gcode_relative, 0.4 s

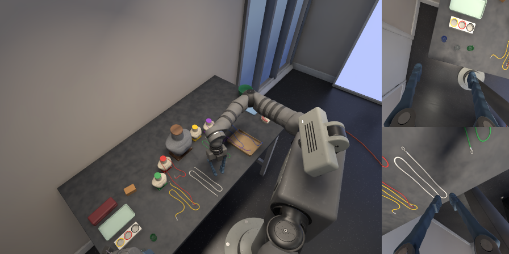R 385 -26 946, -17 17 -97, -65 -76 -1, 22. L 451 544 1068, 17 -2 -98, -15 -99 0, 124. Camera 158 538 1999, 37 -55 -75, -87 -49 -7

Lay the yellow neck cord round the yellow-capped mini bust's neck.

T1 G91 G1 X43.6 Y87.5 Z0.2 A-0.5 B-2.1 C-9.4 S22.0
